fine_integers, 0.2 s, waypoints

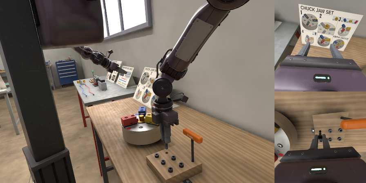R 250 -243 880, 0 0 -100, -31 -95 0, 15. L 540 373 1060, 81 -14 -57, -18 -98 0, 70. Base. Camera -198 -628 1232, 63 73 -26, 74 -67 -10
24956,-24277,88026,-31031,4880,-61,1463,54011,37345,106012,27033,-2421,14131,6993,0,0,0

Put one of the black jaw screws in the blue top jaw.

24989,-24152,88593,-31154,4067,-46,39,53998,37345,106021,27034,-2423,14133,6992,9,-2,0
